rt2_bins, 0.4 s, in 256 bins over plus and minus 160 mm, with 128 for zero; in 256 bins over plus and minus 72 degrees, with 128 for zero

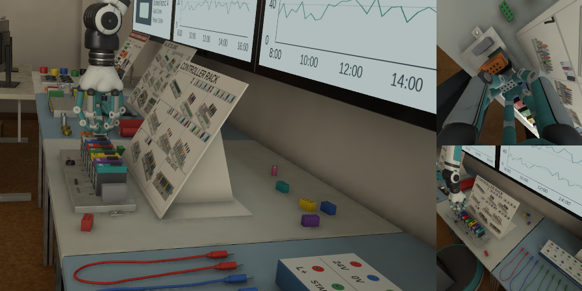R 262 64 879, 2 1 -100, 4 -100 -1, 10, tips 0 -17 145, 21 -7 145, 7 9 145, -7 9 145, -21 -7 145. Base. Camera 124 -1185 1160, 32 92 -24, 95 -31 9

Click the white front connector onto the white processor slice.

0 128 128 125 128 128 128 255 128 128 128 128 128 128 130 128 129 127 129 129 128 128 128 128 128 128
